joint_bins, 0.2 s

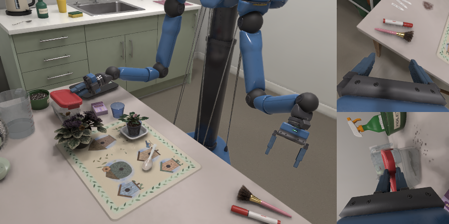R joints 17 7 100 6 -29 -92, 667 -385 101, 95 -24 -22, -20 12 -97, 19. L joints 51 25 98 30 -97 148, 519 575 108, 62 -3 -78, 9 -99 11, 94. Torso joints 586. Camera 1389 632 760, -71 -46 -54, -57 82 5

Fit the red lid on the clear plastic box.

128 127 126 129 134 127 39 128 128 128 128 128 128 255 128
